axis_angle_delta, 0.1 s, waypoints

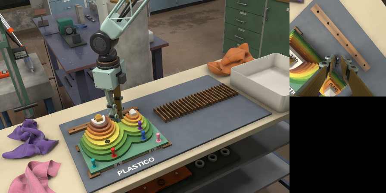R 904 388 58, 0 0 -100, 31 -95 0, 24. Camera 116 1029 751, 59 -62 -52, -75 -65 -9

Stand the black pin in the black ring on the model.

position: 0.0 0.0 -0.6; rotation: 0.29 -0.92 -0.28 0.3
